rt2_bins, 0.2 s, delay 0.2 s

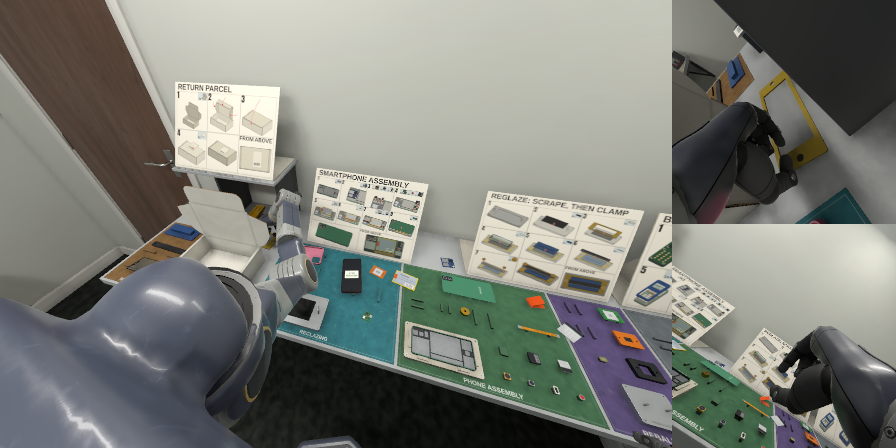R 430 -282 174, 64 51 -57, 45 35 82, 9, tips 15 30 125, 16 63 125, 6 44 74, -10 40 66, -21 39 60. L 439 686 35, -5 -1 -100, 28 -96 0, 4, tips 18 -33 106, 18 -61 108, 7 -43 74, -10 -40 66, -21 -39 60. Base. Head 40 40. Camera 98 56 663, 58 49 -65, 64 -77 0

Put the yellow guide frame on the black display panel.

0 128 128 128 128 128 128 233 128 128 128 128 128 128 128 128 128 128 128 128 128 128 128 128 129 126 128 128 126 199 128 139 128 127 116 128 128 128 128 128 128 128 127 128 128 128 128 128 128 128
